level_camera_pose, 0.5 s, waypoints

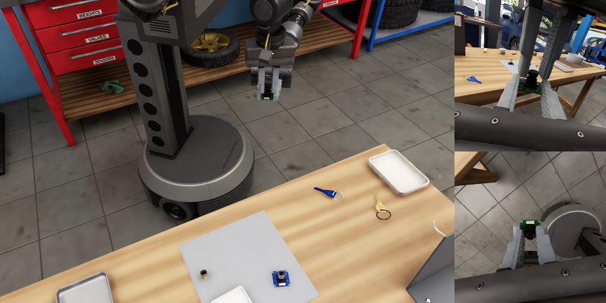R 81 511 738, 0 100 0, -100 0 -3, 19. L 82 539 741, -20 -1 -98, -98 0 20, 31. Camera 1393, -3 71 71, 100 4 0
R520628435500600500400500497019 L520635435480499402402500520031

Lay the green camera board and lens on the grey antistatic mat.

R520628434500600500428500431016 L521635435480500402402500520026
